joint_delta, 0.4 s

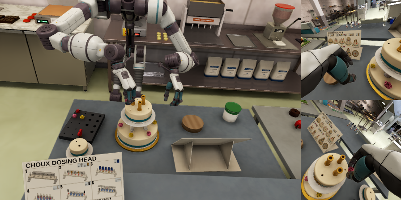R joints 96 26 -80 99 55 -66 40, 749 93 297, -1 0 -100, 83 56 -1, 17, tips 22 39 153, 30 76 154, 6 76 155. L joints 19 37 -3 131 14 -85 70, 593 329 191, 24 -25 -94, -76 -65 -1, 37, tips 22 -29 154, 30 -87 155, 6 -87 154. Torso joints 494. Base. Camera 1684 205 1021, -79 1 -61, -5 100 8

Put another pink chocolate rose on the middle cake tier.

R495478498478483502514485t501507498i500495498m500498499 L498500501499501502500499t500500500i500501500m500500500 B500500500
